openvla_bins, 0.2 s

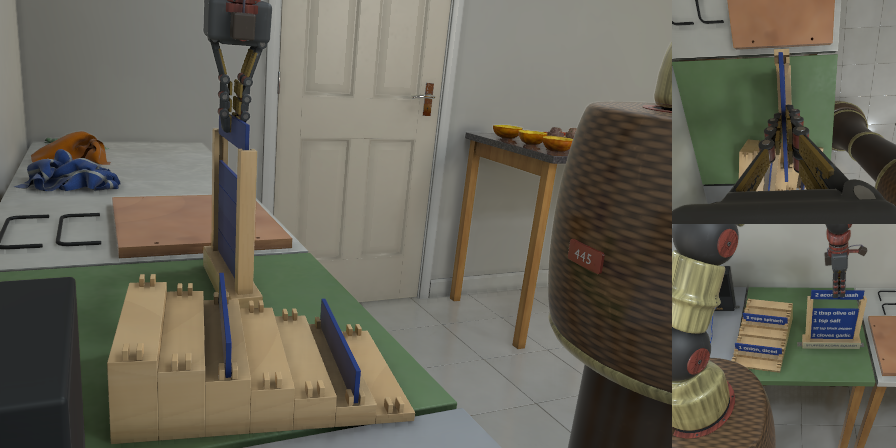R -162 -163 938, -11 92 38, 93 -4 37, 4. Camera 1207, 7 -96 -28

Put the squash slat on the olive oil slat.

127 137 131 128 128 128 0
